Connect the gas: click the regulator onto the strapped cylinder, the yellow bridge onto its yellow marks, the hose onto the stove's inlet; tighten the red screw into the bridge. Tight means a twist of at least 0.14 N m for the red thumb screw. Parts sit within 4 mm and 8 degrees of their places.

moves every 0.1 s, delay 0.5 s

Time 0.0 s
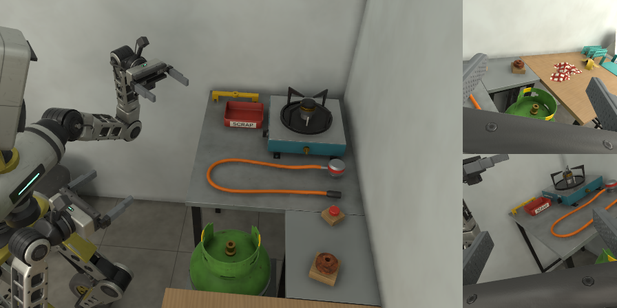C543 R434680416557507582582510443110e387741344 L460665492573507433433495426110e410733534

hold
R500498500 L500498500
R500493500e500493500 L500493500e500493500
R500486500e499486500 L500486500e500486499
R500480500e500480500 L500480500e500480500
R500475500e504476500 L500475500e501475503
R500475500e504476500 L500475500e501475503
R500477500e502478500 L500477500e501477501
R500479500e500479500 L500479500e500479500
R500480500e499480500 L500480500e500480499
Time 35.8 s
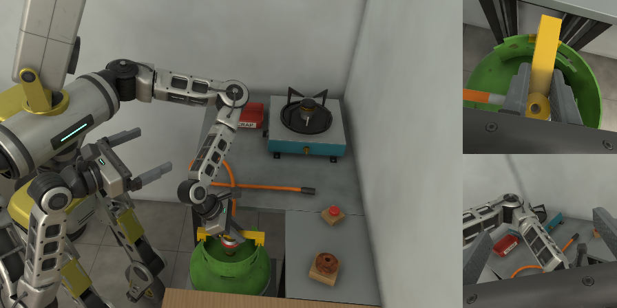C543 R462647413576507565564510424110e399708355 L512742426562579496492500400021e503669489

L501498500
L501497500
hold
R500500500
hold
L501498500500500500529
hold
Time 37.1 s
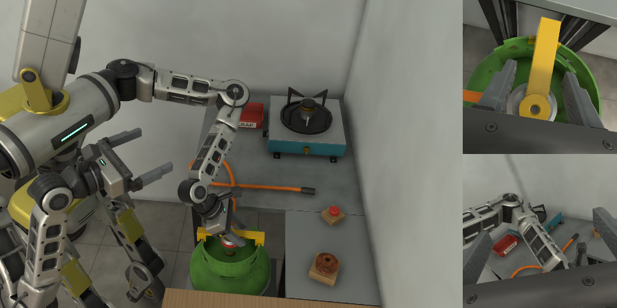C543 R463647413576507565564510424110e399708355 L512742426562579495492500400050e503669490

L504472514e501482519
L518485525500501502500e498484534
L529499533501502503500e494490543
L534505536e491493545
L535505535500502502500e488494543
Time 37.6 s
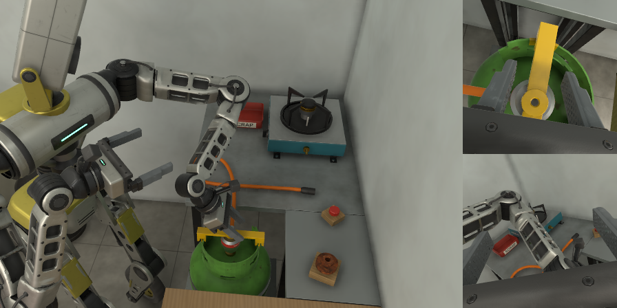C543 R463647413576507565564510424110e399708355 L510735427561579495492500400050e503667491

L535505535500502503500e487493538
L535505536500501503500
L536505536500501502500
L535505536500502502500
L535505535501502503500
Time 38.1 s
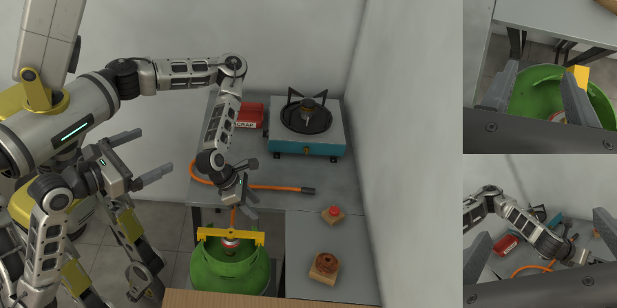C543 R463647413576507565564510424110e398708355 L523731442558581494490500400047e501660510

L535505535501501503500
L534504534500501502500
L530504532500502502500
L524503525
L517502516500501501500
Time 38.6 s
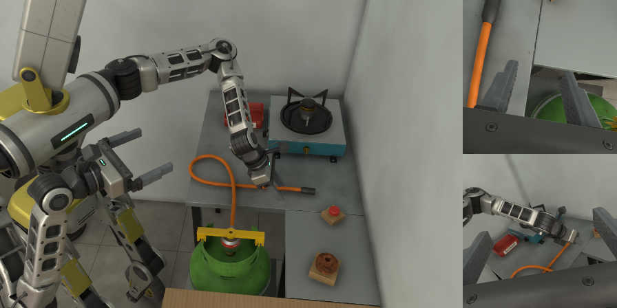C543 R463647413576507565564510424110e398708355 L542734462553584493487500401047e494658528

L508501508
hold
hold
hold
hold
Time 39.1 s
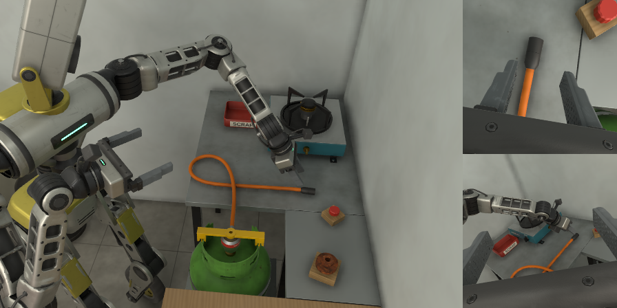C543 R463647413576507565564510424110e398708355 L558736478550586492484500401047e490658533

L505512499e506500492
L510525498e511503484
L513530498
L512530498
L508525498
L505519499
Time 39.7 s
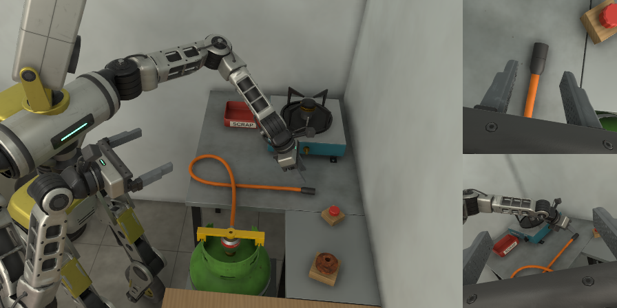C543 R463647413576507565564510424110e398708355 L560736479549587492484499401047e490658534

L503510500
hold
hold
L500500500500500500460
L500500500500500500460
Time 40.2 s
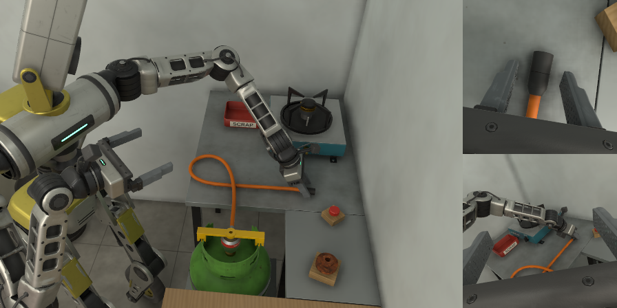C543 R463647413576507565564510424110e399708355 L565751478549587492484500401047e495662524

L500500500500500500467
hold
hold
hold
L500488500
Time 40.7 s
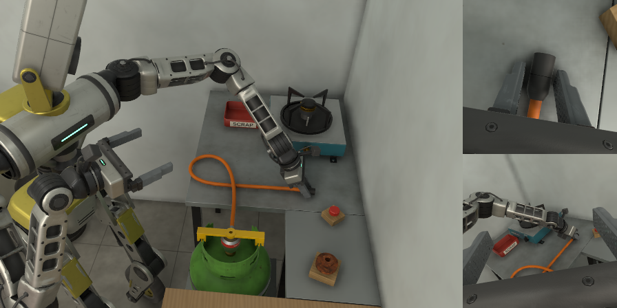C543 R463647413576507565564510424110e399708355 L566753478549587492484499401022e496663523

L500476500
L500467500500499500500
L500466501499497500500
L500473504497492500500
L501482506496487500500
L501488507495485500500
L501491508494483500500
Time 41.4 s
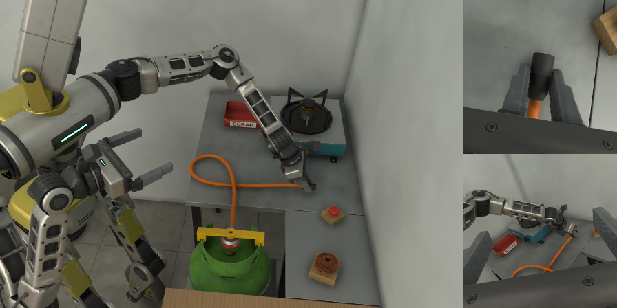C543 R463647413576507565564510424110e399708355 L566746478549586492484500401022e495661525

L501493508494483500500e499496502
L501494508494483499500
L501495508495483499500
L500497508495483499500
L501498508495483498500
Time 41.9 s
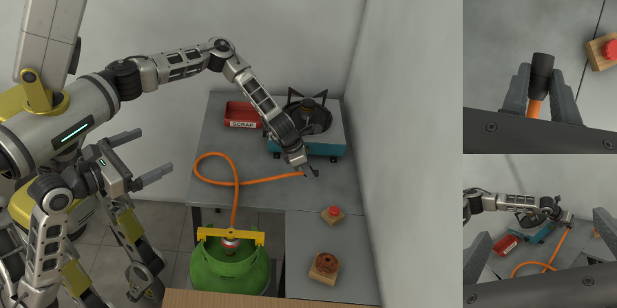C543 R463647413576507565564511424110e399708355 L566735481551586496505493400022e492658530

L501499508495483497500
L501500508495483497500
L501501509495483497500
L501500509495482497500
L501500508495482497500
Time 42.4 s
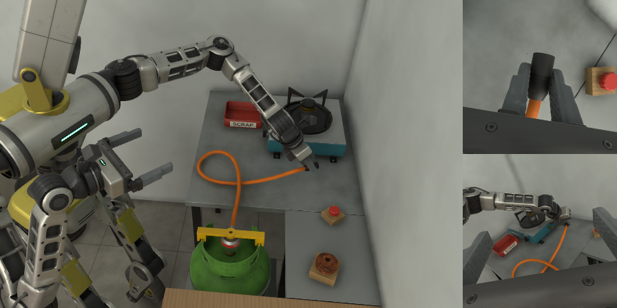C543 R463647413576507565564510424110e399708355 L567732485553585504536482408022e491657531

L500501508495483496500
L500502509496483496500
L501502508496483496500
L501502508496483495500e505500493
L500504508497483495500
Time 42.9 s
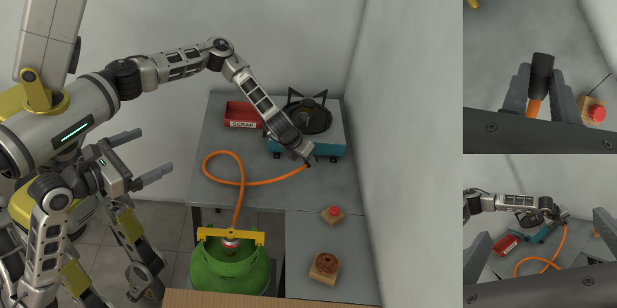C543 R463647413576507565564510424110e399708355 L567732490555582514562471427022e491658531

L500505509497483495500
L500507509497482495500
L500508509498482495500
L500509509498483495500
L500510509498484494500
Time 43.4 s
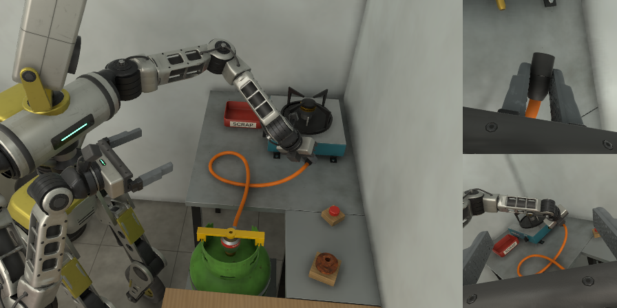C543 R463647413576507565564510424110e399708355 L568733495556579526578460452022e492659529

L500514512499486495500
L500517514499489496500
L500518515499493498500
L501515513
L501509508
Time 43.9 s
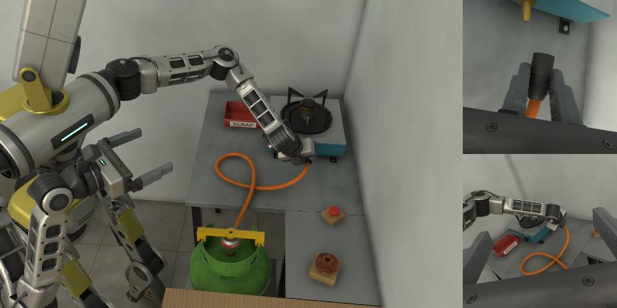C543 R463647413576507565564510424110e398708355 L568738500553575540585451481022e495662525

L500503503
hold
hold
L501498506
L502497512
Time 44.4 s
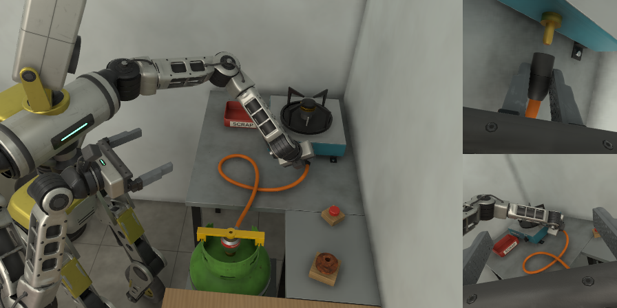C543 R463647413576507565564510424110e398708355 L568746507550573546584447493022e496666522

L502498514
L502499514
L501500514
L502500517
L503500522
L503500525
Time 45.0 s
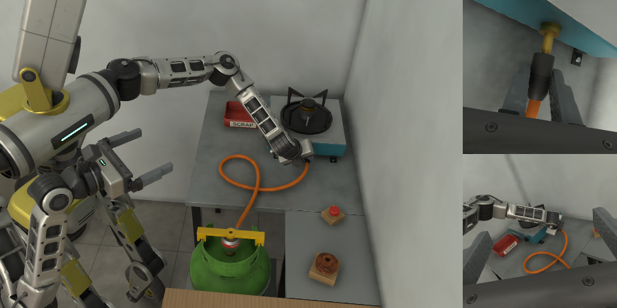C543 R463647413576507565564510424110e398708355 L568746510550573546584447493022e495666524

R501500502 L503500529
L504500533
L504500533
L503500530
L503500525
